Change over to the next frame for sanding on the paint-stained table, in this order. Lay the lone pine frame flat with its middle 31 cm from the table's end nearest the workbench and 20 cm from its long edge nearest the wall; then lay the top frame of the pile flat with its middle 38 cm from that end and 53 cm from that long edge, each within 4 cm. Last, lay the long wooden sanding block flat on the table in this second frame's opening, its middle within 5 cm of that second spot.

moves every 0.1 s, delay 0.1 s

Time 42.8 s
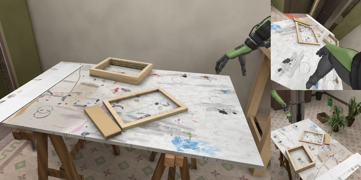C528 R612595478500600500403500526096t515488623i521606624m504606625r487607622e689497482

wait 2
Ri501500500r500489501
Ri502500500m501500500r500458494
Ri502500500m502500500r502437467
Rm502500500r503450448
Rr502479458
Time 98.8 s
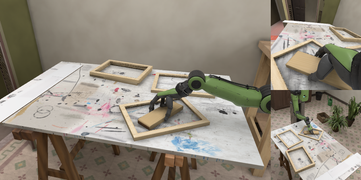C528 R524629442470591472432500573067t516504625i524586626m506586625r490543555e627598421

Rt500498500i501503500m500503500
Rt500498500i500504500m500504500
Rt500494500i500508500m500508500r500499502
R500500499500500500500t500491499i500510500m500513500r500499505
Rt499493500i500508500m501513500r500499506
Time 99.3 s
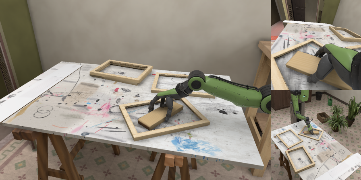C528 R524629442470591472432500573080t516498625i524594626m506593625r490543557e627598421

Rt499497500m501510500r500499505
R499500500m501504500r500499505
Rm500498500r500498504
Rm500496501
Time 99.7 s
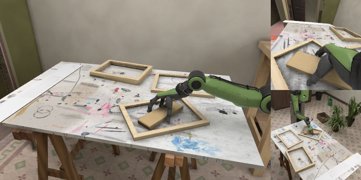C528 R524630442470591472432500573094t515494625i524600626m507605625r490541564e627598421

Rm500496501
Rm500497500r500500501
hold
R500494500t500494499i499506499m500506500
R500484500500500501500
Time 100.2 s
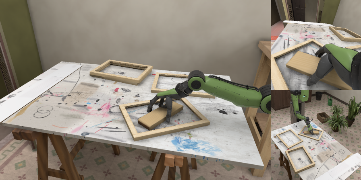C528 R524629442470591471432500573091t515494625i524600626m507600625r490540566e627598421

R502472501501500502500
R505464502502500503500i500501500
R508460503503500504500
R512459502503500505500
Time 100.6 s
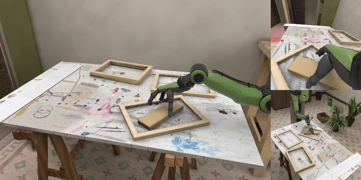C528 R525617442467590473432496573096t515488623i523606624m507606626r490540566e628598422

R514461501504500505500
R514465500504499505500
R514470499504499505500
R513476499503500505500
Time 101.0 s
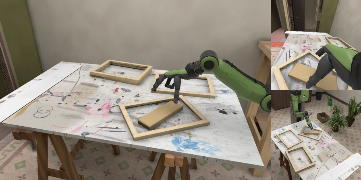C528 R531602443460589478432487572096t515488623i523605625m507606626r490540566e631599424

R509483499502500503500
R504492499
hold
hold
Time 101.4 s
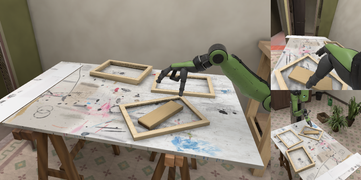C528 R534596443457588480433483572096t515488623i523605625m507606626r490540566e633599424

hold
hold
hold
hold
